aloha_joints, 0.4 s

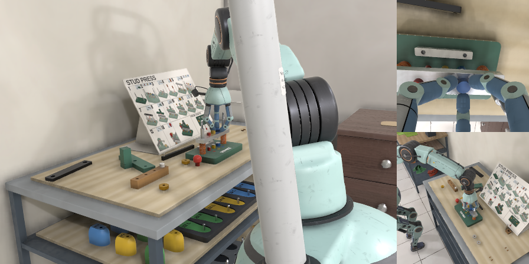R joints 50 55 51 9 63 63, 434 -527 101, 7 -6 -100, -43 -90 3, 18, tips 0 -16 146, 15 8 146, -14 9 146. Torso joints 249. Base. Camera -269 651 441, 54 -81 -25, -84 -55 -3
[0.868, 0.954, 0.888, 0.149, 1.107, 1.095, 0.13, 0.000, -0.016, 0.146, 0.015, 0.008, 0.146, -0.014, 0.009, 0.146, 0.249, 0.000, 0.000, 0.000]

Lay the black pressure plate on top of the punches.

[0.870, 0.944, 0.883, 0.148, 1.121, 1.096, 0.13, 0.000, -0.017, 0.146, 0.016, 0.009, 0.146, -0.014, 0.009, 0.146, 0.249, 0.000, 0.000, 0.000]
